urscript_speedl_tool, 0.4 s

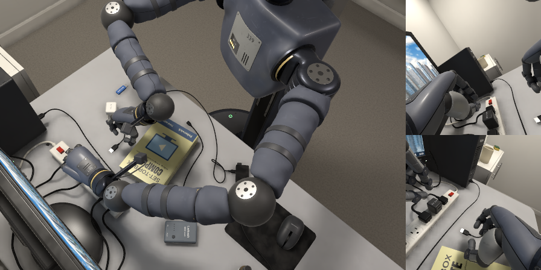R -181 931 482, -17 95 -27, -79 3 61, 13, tips 17 27 106, 17 67 108, 7 44 74, -10 40 66, -21 39 60. L -274 875 394, -38 82 42, 68 56 -48, 0, tips 15 -37 124, 16 -56 126, 6 -44 74, -10 -40 66, -21 -39 59. Base. Camera 1028, 6 88 48, 100 -7 0

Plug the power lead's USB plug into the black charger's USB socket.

speedl(in_tool([-0.009, 0.009, 0.024, -0.05, 0.01, 0.01]), a=5) # right
rq_move(219) # right
set_thumb([0.000, 0.000, 0.000]) # right
set_index([0.000, 0.000, 0.000]) # right
set_middle([0.000, 0.000, 0.000]) # right
set_ring([0.000, 0.000, 0.000]) # right
set_little([0.000, 0.000, 0.000]) # right
speedl(in_tool([0.000, 0.000, 0.000, 0.00, 0.00, 0.00]), a=5) # left
rq_move(255) # left
set_thumb([0.000, 0.000, 0.000]) # left
set_index([0.000, 0.000, 0.000]) # left
set_middle([0.000, 0.000, 0.000]) # left
set_ring([0.000, 0.000, 0.000]) # left
set_little([0.000, 0.000, 0.000]) # left
set_base([0.000, 0.000, 0.000])
